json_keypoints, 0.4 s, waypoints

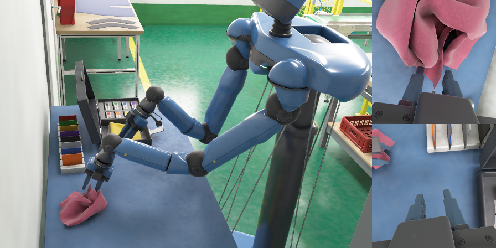R 554 -171 131, 57 10 -82, 18 -98 0, 34. L 698 3 26, 36 -10 -93, 90 -24 37, 34. Base. Camera 727 1365 1102, -24 -83 -50, -97 23 8
{"right": {"points": [485.7, -182.8, 228.7, 548.9, -144.4, 130.5, 558.3, -197.3, 130.6]}, "left": {"points": [654.5, 14.9, 137.2, 722.1, -3.1, 36.0, 673.5, 10.0, 15.8]}, "base": [0.0, 0.0, 0.000]}

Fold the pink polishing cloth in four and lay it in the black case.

{"left": {"points": [654.0, 14.9, 136.8, 716.0, -1.6, 33.2, 678.6, 8.5, 17.6]}, "base": [0.0, 0.2, 0.000]}
